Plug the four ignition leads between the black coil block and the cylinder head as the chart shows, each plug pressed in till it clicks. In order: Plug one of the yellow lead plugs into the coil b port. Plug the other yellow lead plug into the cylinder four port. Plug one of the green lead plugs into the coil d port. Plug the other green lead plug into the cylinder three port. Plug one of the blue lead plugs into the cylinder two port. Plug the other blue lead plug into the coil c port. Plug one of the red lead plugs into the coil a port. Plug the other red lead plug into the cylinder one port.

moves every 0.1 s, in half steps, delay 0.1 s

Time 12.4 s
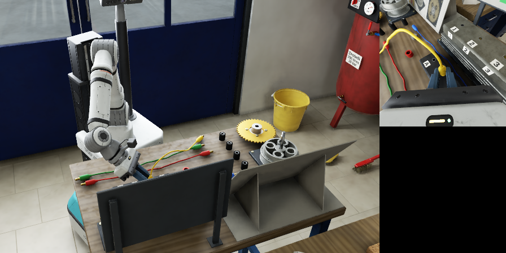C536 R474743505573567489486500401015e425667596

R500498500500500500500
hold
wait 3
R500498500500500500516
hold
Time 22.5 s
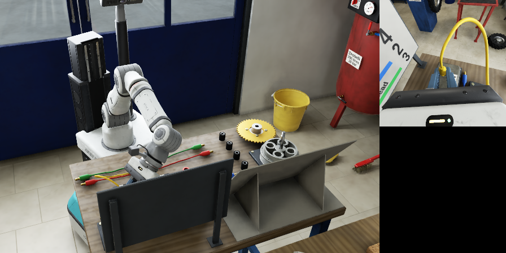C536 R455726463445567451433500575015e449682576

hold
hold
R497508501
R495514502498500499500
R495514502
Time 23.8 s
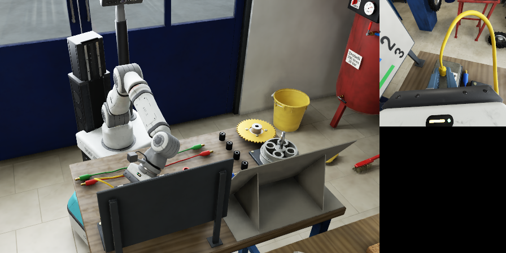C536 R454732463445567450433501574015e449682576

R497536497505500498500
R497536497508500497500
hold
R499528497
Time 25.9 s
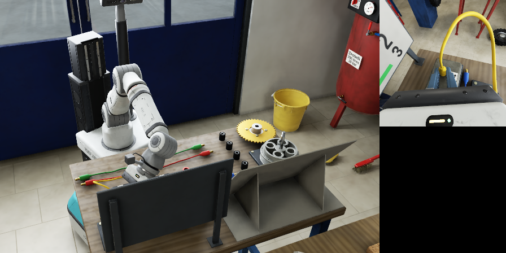C536 R454733463448571452433501574015e448683575

R500510500499500504500
R500504500499502504500
R500500500499502502500
R500498500
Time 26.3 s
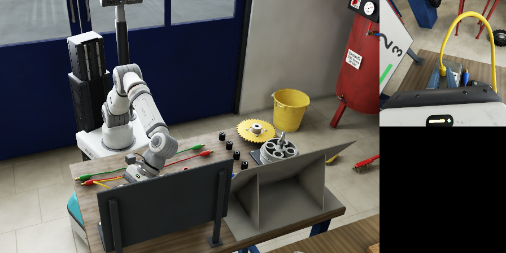C536 R454733463447570452433500574015e448683576

hold
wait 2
R500498500500500500516
hold
hold
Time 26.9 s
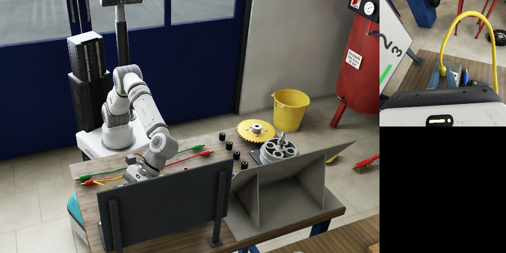C536 R454733463447570453433500575018e449683575

hold
R501500503
R511496511
R524490520500498500500
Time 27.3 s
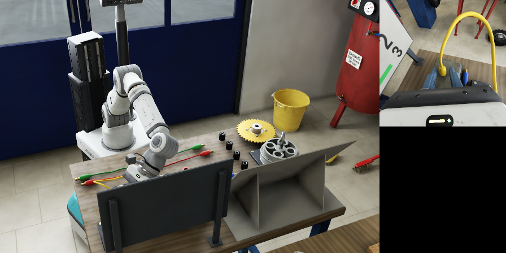C536 R454733463447570452433500575031e448683576

R540484530503492497500
R550480538507486492500
R554478542513480488500
R556478545516474485500
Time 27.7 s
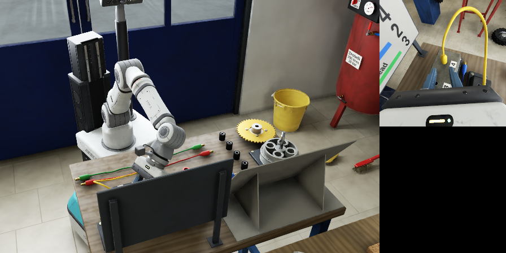C536 R464729470453574451428500569031e450680580

R554478544518470486500
R555476547520470486500
R555480547520470488500
R552480548520470488500
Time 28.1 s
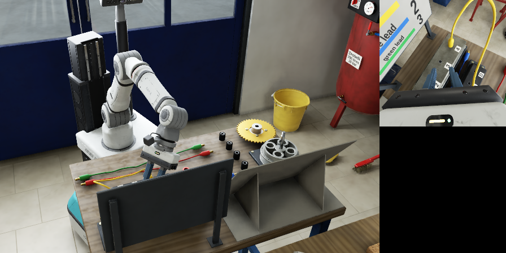C536 R474725479469583453416500555031e448675588

R549480551521470489500
R546480552523470491500
R543482555522470493500
R540482558521470495500
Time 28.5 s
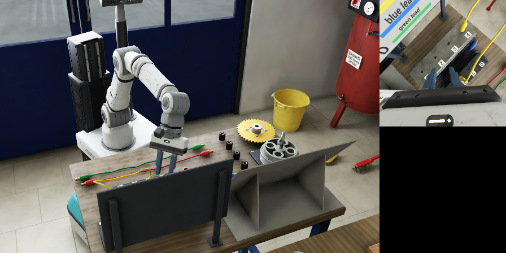C536 R486721491487592463405499532031e447672592

R534484562521470495500
R530486567521468495500
R520486572520468497500
R509490572522468500500
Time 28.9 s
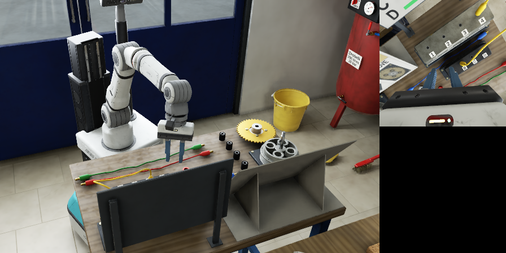C536 R493717505498597476400500509031e446670597

R499494570521468502500
R490496571521468502500
R479498571520470503500
R470502568519468505500
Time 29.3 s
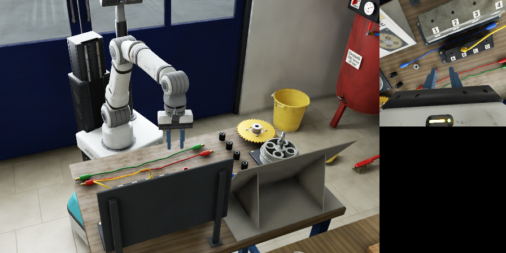C536 R493716518501599488401500487031e443667603

R460506560519468505500
R451508554519468505500
R444510545517468506500
R438512538516468508500
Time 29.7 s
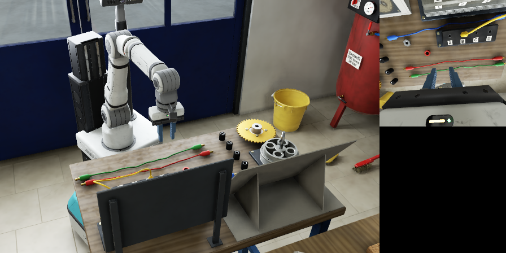C536 R484717533498600504408500461031e438664609

R434514528515466510500
R431516518515466512500
R429516511515468512500
R428518504513468511500
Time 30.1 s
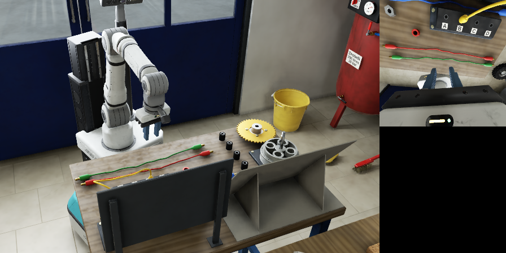C536 R469720538489599513420499439031e434663613

R428518498510466512500
R429520494510466512500
R431520491510466512500
R431522489509466514500
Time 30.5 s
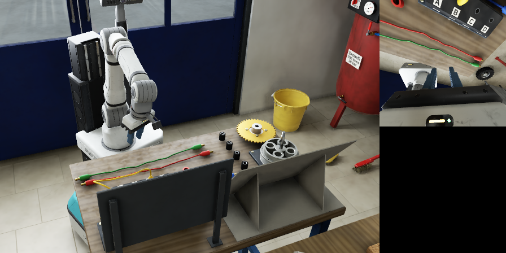C536 R454725538478596518438500421031e432662613

R432524487507464515500
R432526482505464515500
R432528481506466513500
R435528479504466512500
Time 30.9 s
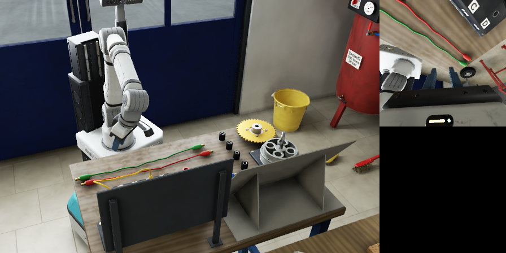C536 R439730535464592515461500408031e430662613

R438532478501464513500
R440534479501464513500
R442538478501464513500
R447542477501464513500
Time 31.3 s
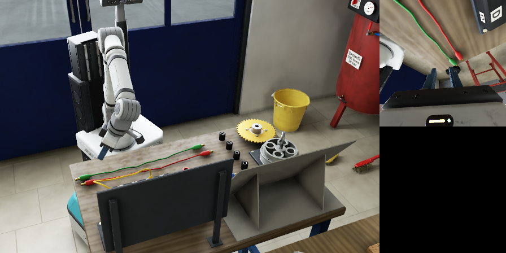C536 R427736531454589508483500401031e429662613

R456542481499464513500
R466538483498466512500
R476528489496472509500
R486518492497478507500
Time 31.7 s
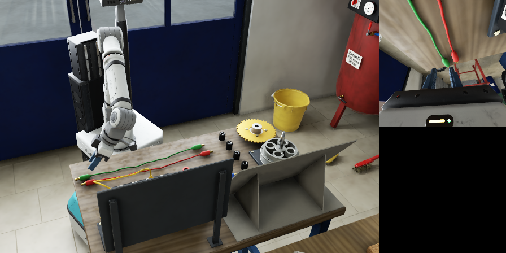C536 R417746527445583493512500401031e428662614

R494508498499488504500
hold
R500500500
hold
R498500499499498502500
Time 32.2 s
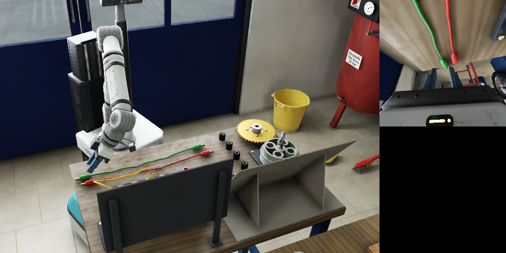C536 R415748526444582488520500402031e428662615

R486502492499488508500
R473508486497476514500
R472522485496470516500
R478534490494472515500
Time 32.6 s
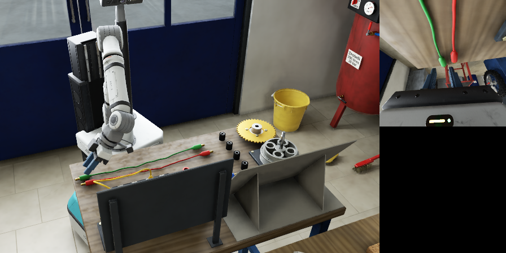C536 R412749524441579482528500404031e427662616

R490536494496482509500
R498530499
R500522500
R500514500
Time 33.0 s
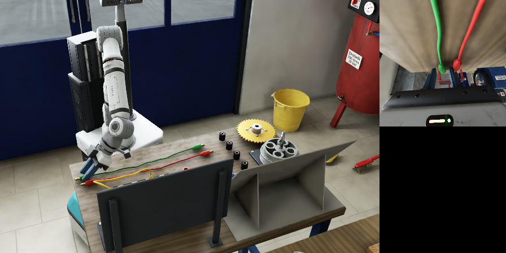C536 R409756523439574473541500409031e427662615

R500506500
hold
R500502500500500500469
hold
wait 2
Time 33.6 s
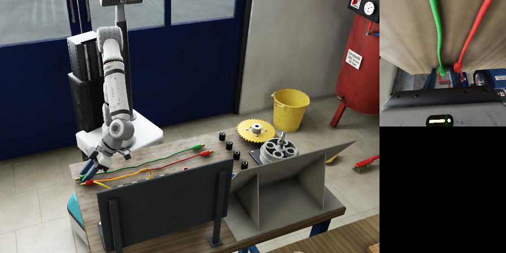C536 R409757523438574472541500409031e428662614

hold
hold
R501498498499500497500
R501480498500502494500
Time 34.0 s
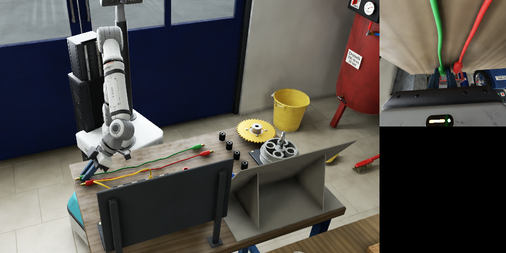C536 R410757523438574473541500409015e428662614

R503458497501504487500
R510442495500510477500
R514440491501512470500
R518448487500514466500
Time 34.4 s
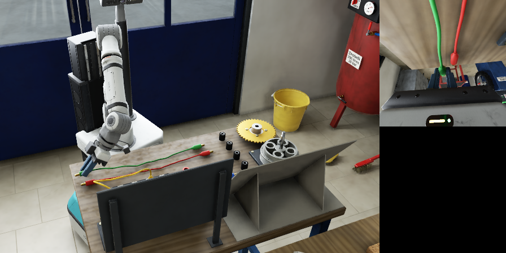C536 R411750522445580475538497407015e426661618

R520458488500514466500
R522466487500514466500
R522472487500514466500
R522476487500512466500
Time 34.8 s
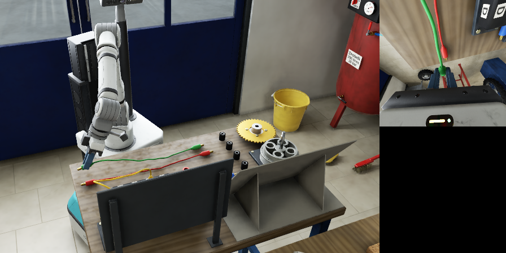C536 R415740520465591480526489404015e425661620

R522480487500512466500
R521482489500514466500
R521484489502514467500
R521486489500514466500
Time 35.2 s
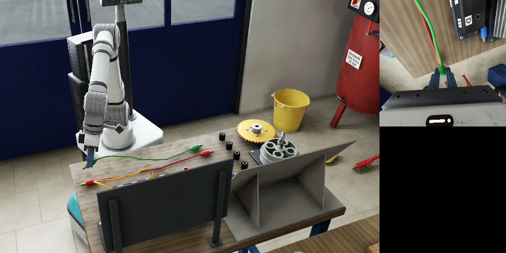C536 R419736517484597482514484402015e424661619

R524488488500512466500
R524490488500512466500
R525492486500514466500
R527494485500514466500
